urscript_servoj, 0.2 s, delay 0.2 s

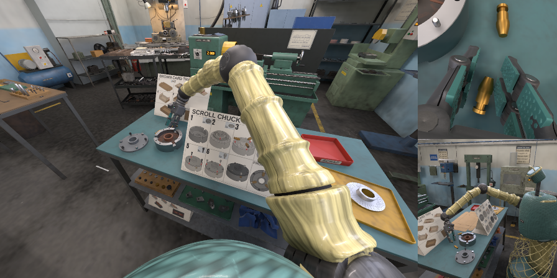R joints 117 8 19 62 14 -65 71, 929 -61 35, -15 54 -83, 96 26 0, 30. Torso joints 555. Base. Head -20 40. Camera 130 -30 554, 72 -27 -64, -35 -94 0
servoj([2.0413, 0.1374, 0.3294, 1.0849, 0.2506, -1.1342, 1.2399])
rq_move(187)
set_torso([0.555])
set_base([0.000, 0.000, 0.0000])
set_head([-0.3559, 0.6995])

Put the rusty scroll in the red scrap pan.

servoj([2.0998, 0.1221, 0.3178, 1.0976, 0.2330, -1.1779, 1.2504])
rq_move(96)
